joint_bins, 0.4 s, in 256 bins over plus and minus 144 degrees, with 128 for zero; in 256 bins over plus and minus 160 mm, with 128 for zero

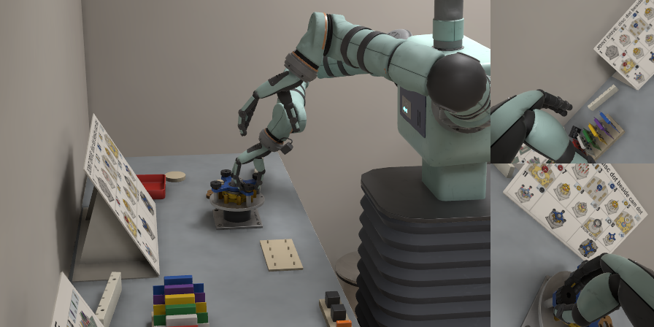R joints 57 62 -75 127 59 -97 127, 424 -199 116, -1 0 -100, 98 -21 0, 25, tips 12 20 105, 18 59 105, 3 57 105. L joints 100 88 -70 126 110 -91 91, 437 240 404, 0 0 -100, -100 0 0, 81, tips 13 10 103, 18 -89 104, 3 -90 105. Torso joints 307. Base. Camera 646 1688 859, -11 -94 -34, -99 11 0

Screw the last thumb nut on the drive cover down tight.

133 138 121 124 126 172 72 106 128 125 128 128 130 128 128 132 129 128 128 128 128 128 128 128 255 128 128 128 128 128 128 128 128 128 127 128 128 128
